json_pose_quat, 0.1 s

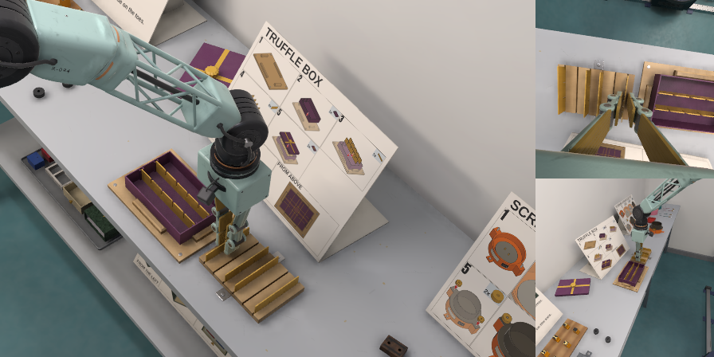R 904 -332 43, -1 0 -100, 0 100 0, 14. Camera 188 -1094 1491, 47 44 -77, 75 -66 8
{"arm": {"position": [0.904, -0.332, 0.043], "rotation": [0.003, -0.002, -1.000, 0.001], "gripper": 0.014}}

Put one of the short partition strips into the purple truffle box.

{"arm": {"rotation": [0.001, -0.002, -1.000, 0.002], "gripper": 0.000}}
